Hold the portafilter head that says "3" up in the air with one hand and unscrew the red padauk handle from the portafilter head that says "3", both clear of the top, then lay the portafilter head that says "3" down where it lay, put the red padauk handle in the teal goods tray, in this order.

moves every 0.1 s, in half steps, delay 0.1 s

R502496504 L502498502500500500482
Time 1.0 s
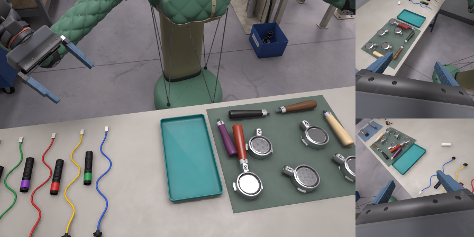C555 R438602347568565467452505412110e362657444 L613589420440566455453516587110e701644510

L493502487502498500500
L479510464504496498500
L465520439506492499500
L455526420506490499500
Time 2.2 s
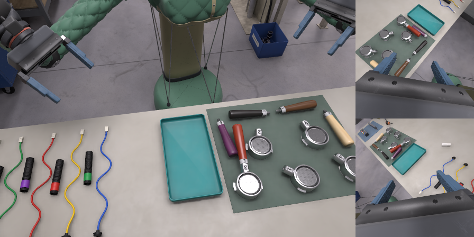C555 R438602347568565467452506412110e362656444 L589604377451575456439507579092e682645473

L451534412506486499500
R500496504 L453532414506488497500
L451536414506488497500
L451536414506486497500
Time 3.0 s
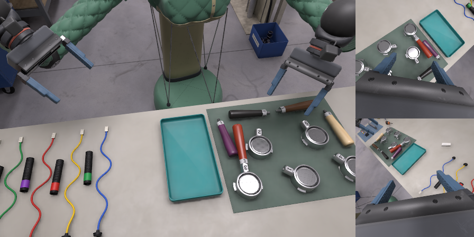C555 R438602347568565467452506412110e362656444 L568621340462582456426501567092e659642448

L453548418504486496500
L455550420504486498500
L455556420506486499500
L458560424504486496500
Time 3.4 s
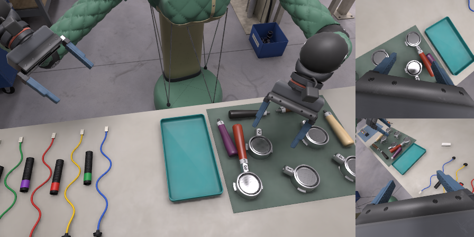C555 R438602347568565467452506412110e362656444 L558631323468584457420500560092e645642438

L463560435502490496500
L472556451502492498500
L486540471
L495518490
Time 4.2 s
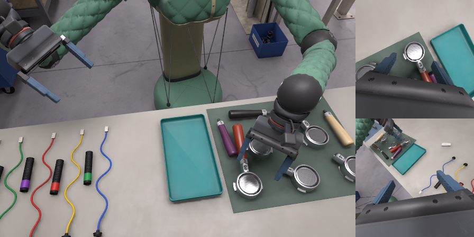C555 R438602347568565467452506412110e362656444 L550645309473586457416500554092e632642431

hold
hold
hold
L503492506
hold
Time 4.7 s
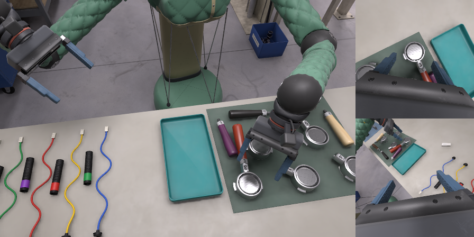C555 R438602347568565467452506412110e362656444 L550645309473586457416500554092e632642431

L504494504
hold
hold
L493522487
L484546475e459518488
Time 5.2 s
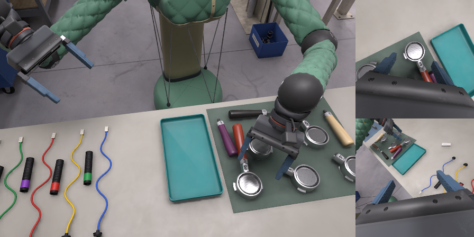C555 R438602347568565467452506412110e362656444 L551645309473586457416500554092e632642431

L479562468e449524488
L480554470
L486544479
L493528489
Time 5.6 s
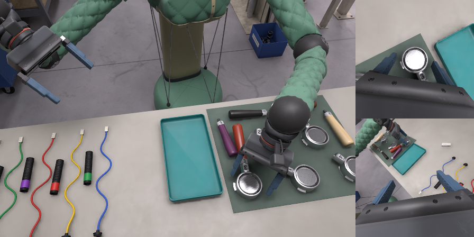C555 R438602347568565467452506412110e362656444 L546657302473586457416500554092e626646430

L498510498
L500500500
hold
L502496502500500500460
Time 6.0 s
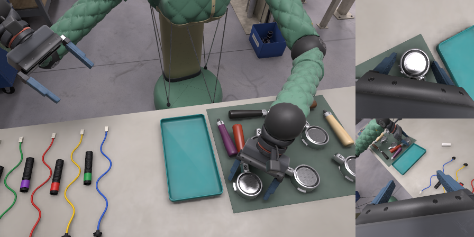C555 R438602347568565467452506412110e362656444 L546660301473586457416500554092e624647430

L500496502500500500460
L500496502500500500460
L502496502500500502460
L502496502500500502490
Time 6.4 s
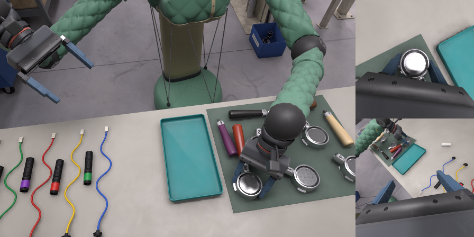C555 R438602347568565467452506412110e362656444 L546660301473586457416500554069e624647429

L502496502500500500490
L502498502500500500490
hold
hold
hold
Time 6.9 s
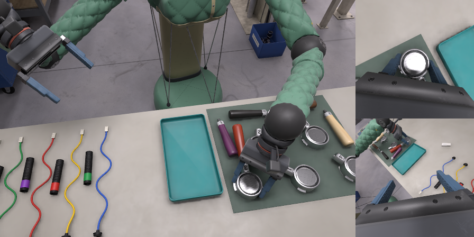C555 R438602347568565467452506412110e362656444 L546660301473586457416500554069e624647429

hold
R522490504506508499460 L502486502
R544484504512516495460 L502474504500498502500
R564476503517524493460 L502462504503490506500
R574474504521528492460e517480461 L499460506509480513500
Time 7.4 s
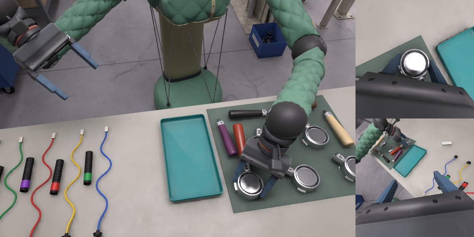C555 R444601347567565466446512417085e362654442 L546658301472586457415499553069e624646429

R578472503523530490500e524482454 L497456506510474519500
R578474501523530488500e530484450 L499460506512472519500
R578476501521530488500e534486449 L499464508512472519500
R580476501521530490500e541490445 L497462508514472519500
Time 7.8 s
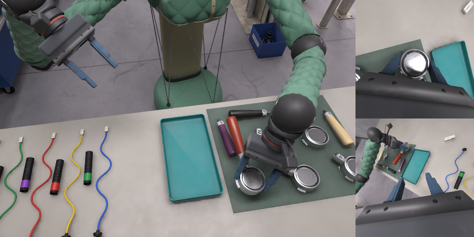C555 R459596346564567462431529433055e365649434 L546651301470586459408484535069e622645428

R580476501521530490500e549494440 L499464508514472521500
R580476501521530488500 L499462508514472519500
R580478499519530488500 L499466510514470519500
R580478499519530488500 L497464512514470519500
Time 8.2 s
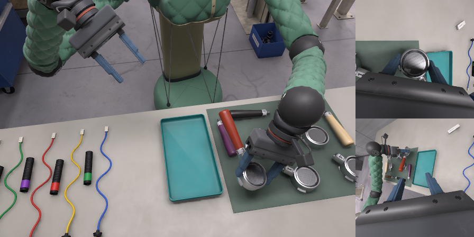C555 R476592346561568459422543456055e374646422 L545644302466585461406469513069e620645428

R578482499519530488500 L499466514514472519500
R579484497519532486500e575506444 L499464514514472519500
R583486495519532486500 L499464516516472519500
R583490493519532486500 L498468518516472519500
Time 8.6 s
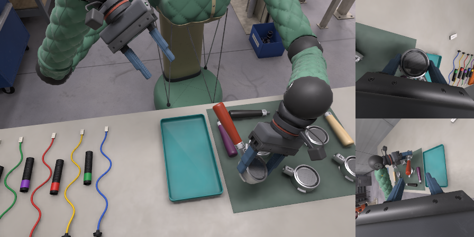C555 R492589344558569455419556481055e387645410 L545638305462585462411456490069e619645427

R579496489519530488500 L498470520517472517500e476508496
R575502486517530487500 L498472522517472517500
R566510484515526487500 L496474522515476515500
R546516484511522489500 L496480520511482513500
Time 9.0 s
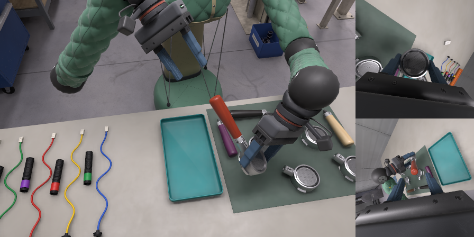C555 R509589341554570453423564506055e402645400 L544633308459584464422448467069e617647427

R525512490 L497486514507490507500
R508502499502504498500
L500494504500500502500
hold
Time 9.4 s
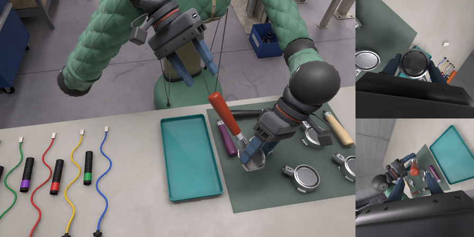C555 R513592339553570452427566515055e408647398 L544632310458584465426447460069e616648427

hold
R502496504 L504494502
L502494502
R501494506
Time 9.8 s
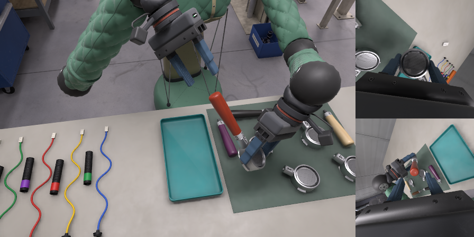C555 R513592339553570452427566515055e408647398 L544632310458584465426446460069e616648428

R501492506
R501492506
hold
hold
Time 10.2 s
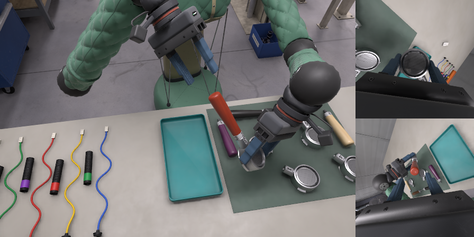C555 R513591339553570452427566515055e408646398 L544632310458584465426446460069e616648427

R502498502
R508506497502506496500
R517516489507512493500
R526528482513516489500
R532534479515520487500
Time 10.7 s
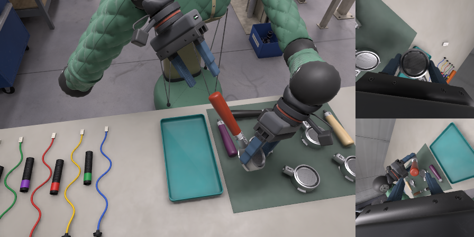C555 R514593338553569451429568519055e409648398 L544632310458584465426446460069e616648427

R532536477515520485500
R530532476513520485491
R522524482511516489500
R517516491509512493500
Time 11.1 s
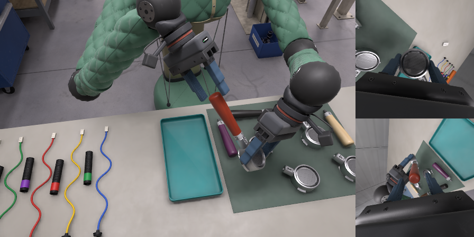C555 R520600333553569452438571534055e415654398 L544632310458584465426446460069e616648427

R508506497
R504500500
hold
R502496504500500500460
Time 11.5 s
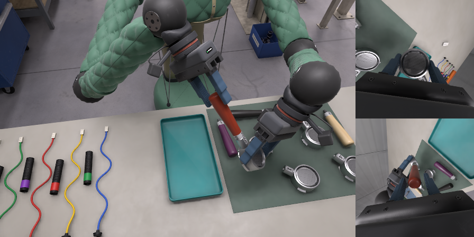C555 R522603331553569451444572542046e418656398 L544632310458584465426446460069e616648427

R502496504500500500460
R502496504500500500471
hold
hold
hold
